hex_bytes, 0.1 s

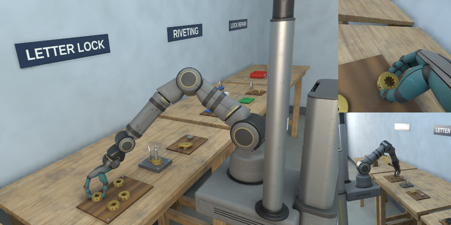R -300 573 841, -4 95 -30, -99 0 12, 34, tips 12 16 104, 20 62 105, 5 62 105. Base. Camera 595, -2 32 95, 100 7 0

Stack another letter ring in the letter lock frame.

800800800800800800C48800800800800800800800800800800800800
